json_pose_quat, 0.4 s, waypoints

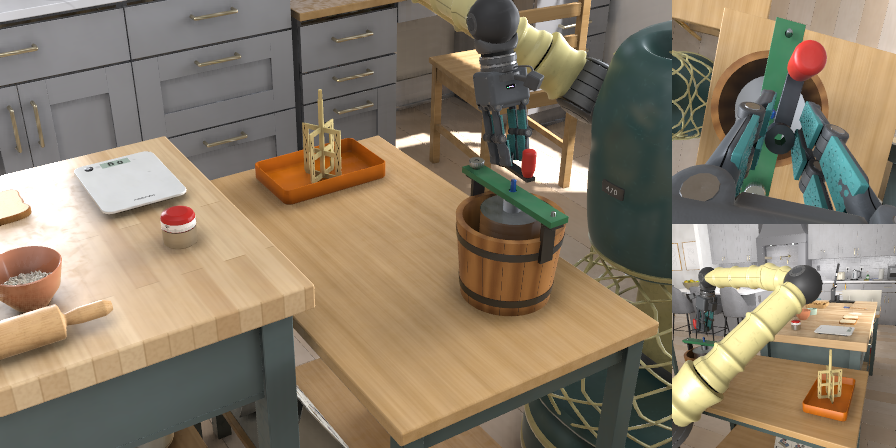R 550 71 294, 2 31 -95, 100 -6 0, 27. Camera 1530 1201 1010, -42 -76 -50, -87 50 -2
{"arm": {"position": [0.550, 0.071, 0.294], "rotation": [0.110, -0.720, -0.675, -0.115], "gripper": 0.027}}

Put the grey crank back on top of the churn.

{"arm": {"position": [0.540, 0.088, 0.281], "rotation": [0.116, -0.707, -0.687, -0.118], "gripper": 0.018}}
